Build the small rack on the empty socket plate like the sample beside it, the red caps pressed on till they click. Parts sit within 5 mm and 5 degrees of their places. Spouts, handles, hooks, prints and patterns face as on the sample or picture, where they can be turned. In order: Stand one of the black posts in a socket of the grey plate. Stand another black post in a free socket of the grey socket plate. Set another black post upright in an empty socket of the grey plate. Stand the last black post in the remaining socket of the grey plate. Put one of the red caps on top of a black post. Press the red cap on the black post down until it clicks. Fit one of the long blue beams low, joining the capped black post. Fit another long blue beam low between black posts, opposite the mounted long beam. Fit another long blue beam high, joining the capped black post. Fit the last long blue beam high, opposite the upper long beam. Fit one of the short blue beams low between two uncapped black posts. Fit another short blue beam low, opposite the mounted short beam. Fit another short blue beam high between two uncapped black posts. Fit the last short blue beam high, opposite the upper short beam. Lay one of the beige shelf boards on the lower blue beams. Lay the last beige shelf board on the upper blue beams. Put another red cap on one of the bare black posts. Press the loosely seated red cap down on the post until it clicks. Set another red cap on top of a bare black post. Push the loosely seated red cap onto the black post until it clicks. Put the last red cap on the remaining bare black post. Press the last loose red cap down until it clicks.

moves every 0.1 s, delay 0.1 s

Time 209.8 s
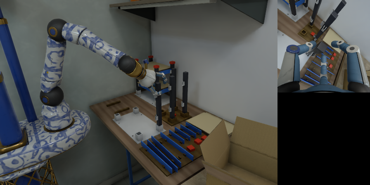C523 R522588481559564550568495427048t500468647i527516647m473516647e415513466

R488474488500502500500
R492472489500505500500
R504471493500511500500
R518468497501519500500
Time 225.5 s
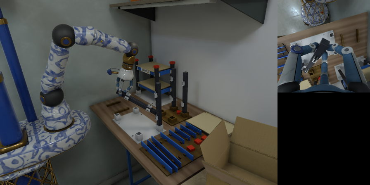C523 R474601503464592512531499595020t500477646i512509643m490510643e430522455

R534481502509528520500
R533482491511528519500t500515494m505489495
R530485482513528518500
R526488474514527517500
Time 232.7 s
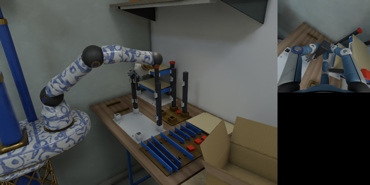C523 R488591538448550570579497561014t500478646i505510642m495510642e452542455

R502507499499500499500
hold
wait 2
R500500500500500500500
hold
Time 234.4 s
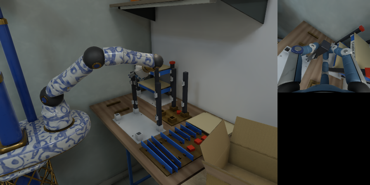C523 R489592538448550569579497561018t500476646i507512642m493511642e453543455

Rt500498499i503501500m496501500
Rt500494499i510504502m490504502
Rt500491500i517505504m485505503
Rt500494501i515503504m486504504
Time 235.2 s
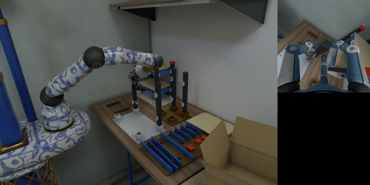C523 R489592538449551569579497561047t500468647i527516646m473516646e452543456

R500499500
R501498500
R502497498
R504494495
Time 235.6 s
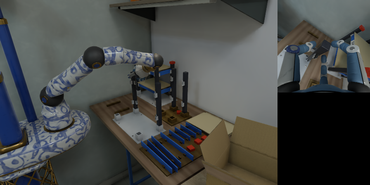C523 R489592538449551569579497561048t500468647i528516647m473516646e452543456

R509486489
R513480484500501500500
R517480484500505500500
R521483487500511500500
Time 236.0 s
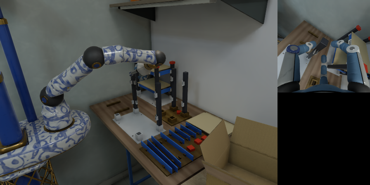C523 R494585532451551571581497558048t500468647i528516647m473516647e452542455

R525489492499521500500
R528496497499529500500
R530499500499533500500
R531499502498534500500
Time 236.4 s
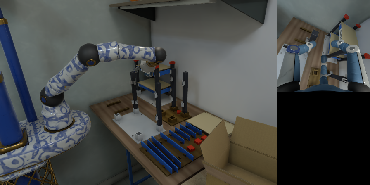C523 R505582530475552582595498531048t500468647i528516647m473516647e445536451

R531499502498535501500
R531500502498536501500
R531501502498535500500
R532500502498535500500
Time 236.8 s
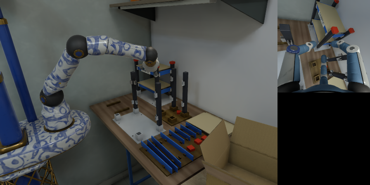C523 R519582531516554583598500481048t500468647i528516647m473516647e435526453

R532500503498536501500
R532501504498536501500
R530502504498534501500
R527501504498531501500
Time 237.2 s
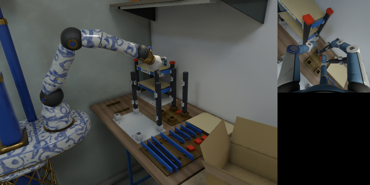C523 R536582532556557561573501432048t500468647i528516647m473516647e431520464

R520499503499524500500
R513498503499515499500
R506499501499508499500
hold
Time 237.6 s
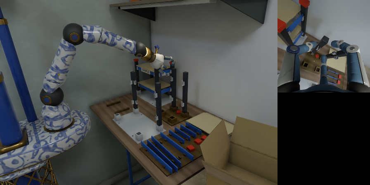C523 R542582532568557546556500417048t500468647i528516647m472516647e429519476

hold
hold
hold
hold
R500501500
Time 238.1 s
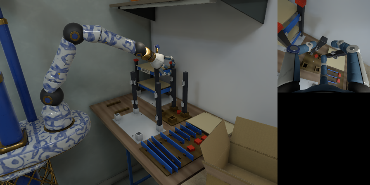C523 R543582532569557544554500416048t500468647i528516647m472516647e429519477

R504504502
R508509505
R514514509
R517517510500501500500
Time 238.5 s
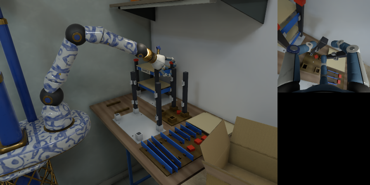C523 R546585534569557544554500416048t500468647i528516647m472516647e433521478

R515515509
R511511506
R505505503
hold
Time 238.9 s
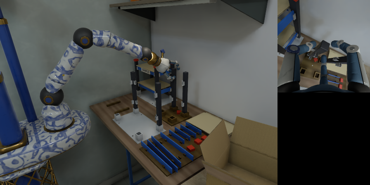C523 R551590537569557544554500416048t500468647i528516647m472516647e438525480

hold
R500500500t500503500i497499500m502499500
Rt500508500i492496500m507496500
Rt500512500i489494500m510494500
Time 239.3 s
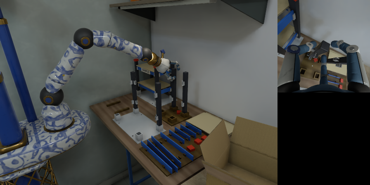C523 R551590537569557544554500416042t500472647i525514647m475515647e438525480

Rt500505500i495497500m505497500
Rt500507497i490494495m510494496
Rt500518491i478487486m522487487
Rt500527484i468481476m531482477
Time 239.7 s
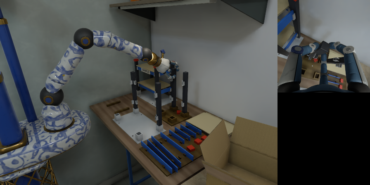C523 R551590537569557544554500416025t500478646i517511645m485510644e438525480

Rt500528484i471480478m526483480
Rt500530483i474479480m518482486
Rt500530483i483480485m511481489
Rt500528484i483479485m511480489
Ri483478484
Rm510479489
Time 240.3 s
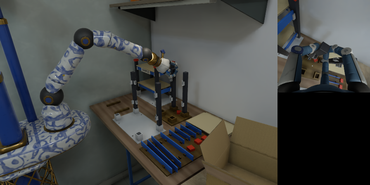C523 R551590537569557544554500416015t500478646i508510642m495510641e438525480

R500498500t500529483i484478484m509479489
R500493500
R500486500i485477484m507478489
R499477499
R498471498t500530482i486477485m506478490
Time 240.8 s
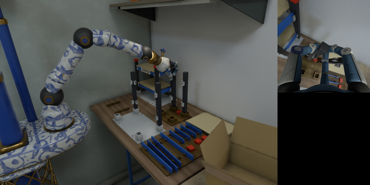C523 R551587537569557544554500416014t500478646i507509642m495509641e436524482

R493474494500503500500i489478487m505479491
R485484487500507500500
R474493478500512500500t500532481i491478488m504478491
R466497471500515500500
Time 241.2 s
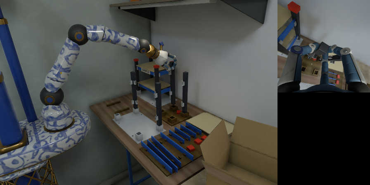C523 R546578533572557539548500412014t500477646i507509642m494509641e426518484

R466499472500515500500i492477488m503478492
R471499476499513500500i493476488m502477492
R475500478499512500500
R476500479499512500500t500532480i494476488m500477492
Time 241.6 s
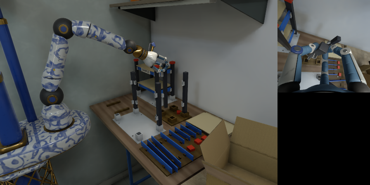C523 R533578522579557524529500404014t500477646i507508642m494508641e410512488

R478499480499511500500
R480497481499511501500
R481498481499512501500
R481497481500512500500t500533480i494477489m499478493
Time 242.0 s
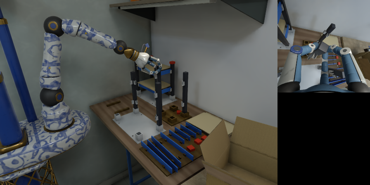C523 R524578513580558512514501401014t500476646i507508642m494508641e398511494

R478497477499515501500e472504523
R472497465498522504500e467511537
R469496455498529506500e469518549
R473495453498532508500e482523551
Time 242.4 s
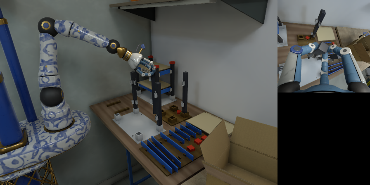C523 R513579500578562491488500401013t500476646i507507642m494508641e386514507

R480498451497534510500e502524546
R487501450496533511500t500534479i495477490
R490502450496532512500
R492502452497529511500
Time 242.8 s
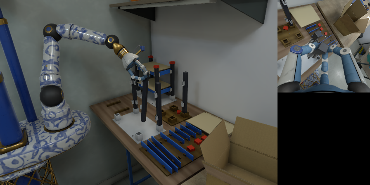C523 R504579478556571457445492417014t500476646i507508642m494508642e392523522

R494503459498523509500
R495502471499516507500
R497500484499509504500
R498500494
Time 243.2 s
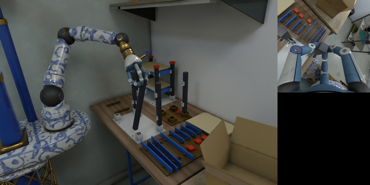C523 R501580463531576442425483436014t500476646i507508642m494508642e404527525

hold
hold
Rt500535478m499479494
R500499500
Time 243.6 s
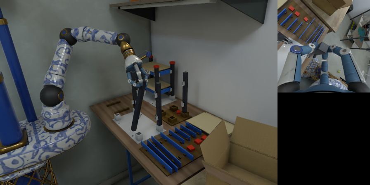C523 R500580462530575442424482437014t500476646i507508642m494508642e404527525

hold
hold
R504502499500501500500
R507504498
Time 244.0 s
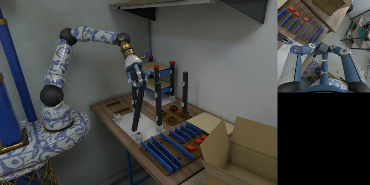C523 R501580462530575441424482438014t500476646i507508642m493508642e405527525

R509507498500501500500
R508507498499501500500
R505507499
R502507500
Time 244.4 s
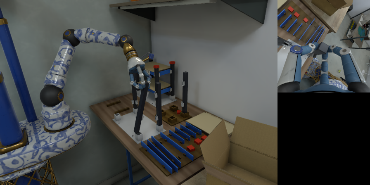C523 R504583461529575440423481439014t500476646i506507642m492507643e409529526

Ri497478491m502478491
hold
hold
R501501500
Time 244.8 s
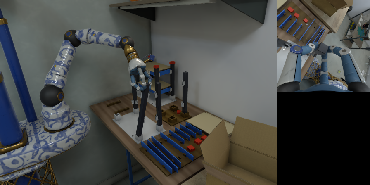C523 R504584461530574440423482439014t500476646i506507642m492507643e409530526

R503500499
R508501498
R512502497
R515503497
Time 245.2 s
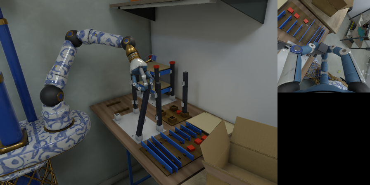C523 R508584460529575440423481439014t500476646i506507642m492508643e413530526

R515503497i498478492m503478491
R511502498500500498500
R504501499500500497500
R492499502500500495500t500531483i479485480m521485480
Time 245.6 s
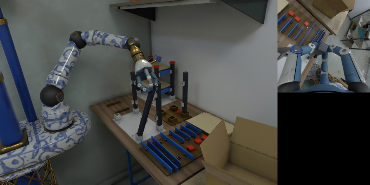C523 R512585459530574440422482439014t500476646i507507642m492508643e417532525

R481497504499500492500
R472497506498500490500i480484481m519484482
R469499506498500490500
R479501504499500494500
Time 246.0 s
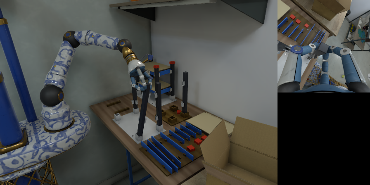C523 R502584462539568438421491439014t500477646i506509641m495509641e402531531

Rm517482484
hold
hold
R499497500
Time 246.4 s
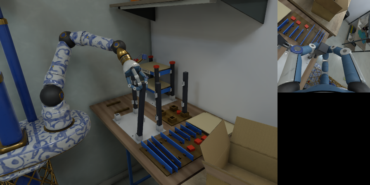C523 R500584462541567438421492440014t500477646i506509641m495509641e400532532

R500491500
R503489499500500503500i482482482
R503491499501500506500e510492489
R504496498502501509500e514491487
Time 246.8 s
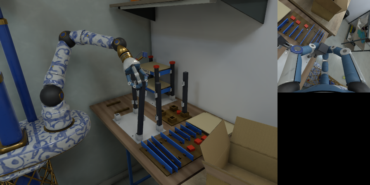C523 R501581462537569439421489440014t500477646i506509641m494509641e401530529

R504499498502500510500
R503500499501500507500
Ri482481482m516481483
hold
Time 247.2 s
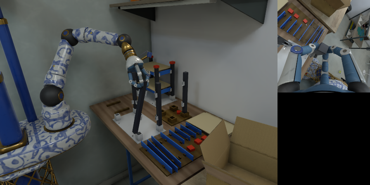C523 R502580462530574440422483440014t500477646i506509641m494509641e406528526

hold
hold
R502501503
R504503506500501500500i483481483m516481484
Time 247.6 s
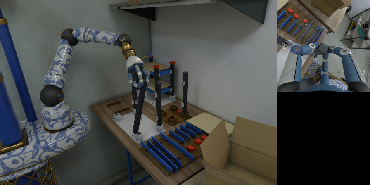C523 R502581462530574440422483440014t500477646i505509641m494509641e406528526

R505505507
R505506506501501500500
R503507504
R501507502
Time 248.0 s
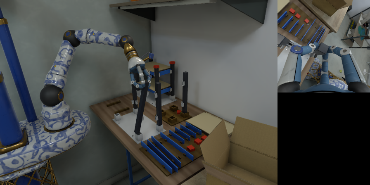C523 R504583464530574440421483441014t500477646i505509641m494509641e408530528

hold
hold
hold
R502499499i484480483m515481484
R504499499
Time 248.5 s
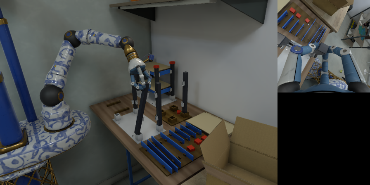C523 R504584465530574440421483441013t500477646i506509641m494509641e409531528

R509500498
R512502497
R515502497
R514503497
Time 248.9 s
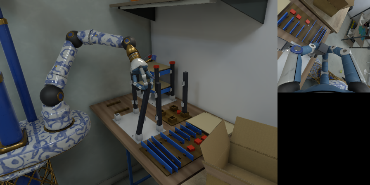C523 R508585464529574440421483441013t500477646i506508641m494509641e413532527

R510501498
R505500498500500498500t500531483m514481486
R493498499500500495500
R481498500500500492500
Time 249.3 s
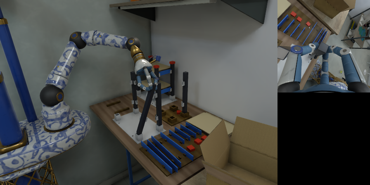C523 R511585462530574440421484441013t500477646i506508641m495509641e414532527

R472498501500500490500
R471499501500500490500
R480500501500500494500
hold
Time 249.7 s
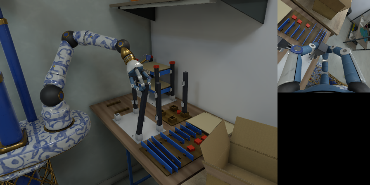C523 R501585463540569440420495440013t500477646i506508641m494509641e400531531

Rt500531482i484481484m513481487
R501500500500501500500
R500499500
R499499500
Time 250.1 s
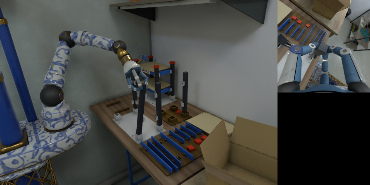C523 R500585463540569440419495441013t500477646i506508641m494509641e400531531

R495500500499500498500
R490501501498500496500
R484504502497500494500
R480506502497500493500t500532481i485480484m512481487
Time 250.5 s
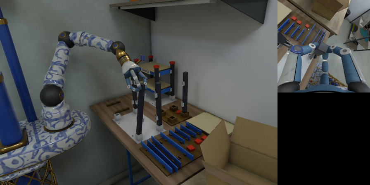C523 R497586463542566438419497441013t500477646i506508641m494509641e395533534

R483510501498500495500
R489513501499500497500
R495513500
R497511500
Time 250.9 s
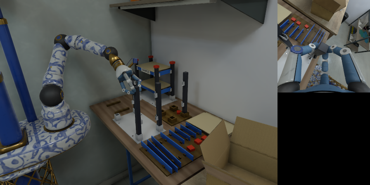C523 R491590464547562437419501441013t500477646i506508641m494509641e389537538

R498506500
hold
hold
Rt500525487i486488489m511488491
R499500500t500509497i496494497m503495498
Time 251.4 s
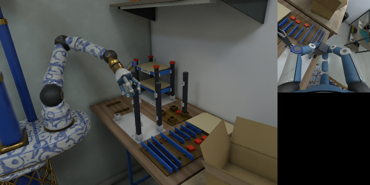C523 R491593464547562437419501441014t500477646i506509642m494509642e390537538

Rt500499500i501500500m499500500
R499499500t500498500m499500500
Rt500499500i502500500m499501500
Rt500499500i502500500m498501500
Rt500495499i509503501m493503501
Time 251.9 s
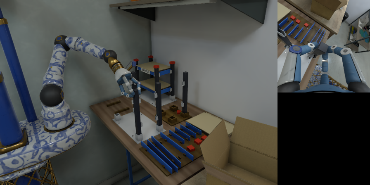C523 R490593464547562437419501441019t500473647i507510642m492510642e389537538

Rt500491499i518506503m486505503
Rt500493500i517506504m485505504
Rt500499501m488503503
Rt500503501i505501502
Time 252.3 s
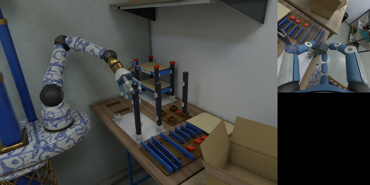C523 R490593464547562437419501441045t500466646i525516646m477515646e389537538

Rt500503500m496501501
hold
R499499500i501500500
R497496501
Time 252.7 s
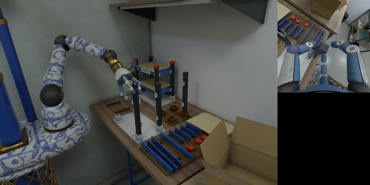C523 R490593464547562437419501441046t500469647i527516647m473516647e389537538

R494489506e489499499
R491482512e483499499
R490477517e480501500
R492477519e483503501
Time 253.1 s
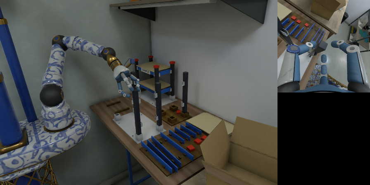C523 R488587468547562437419501441047t500469646i527516646m473516647e383537538

R504484521499500500500e496505503
R519492524e512507506
R534498532499500500500e526510509
R543500539499499500500
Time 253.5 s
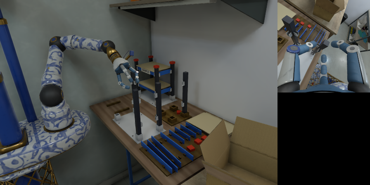C523 R492581477547561436419500441047t500469646i527516646m473516647e386540541

R548501542
R551501544500498499500
R551501544500498498500
R551500544500498498500
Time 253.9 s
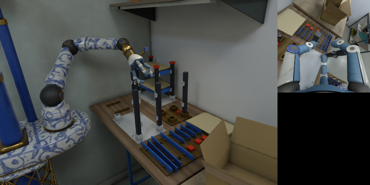C523 R515581497548560436420500440047t500469646i527516646m473516647e404548544

R551500544500497499500
R551500543499497499500
R546500539
R539501533500498499500
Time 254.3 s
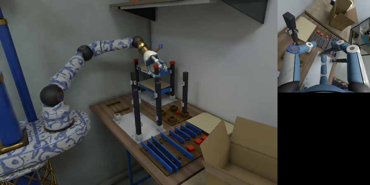C523 R536580515550558436421500439047t500469646i527516646m473516647e426558540

R527501523
R517500514
R508499507
R503499501500499500500
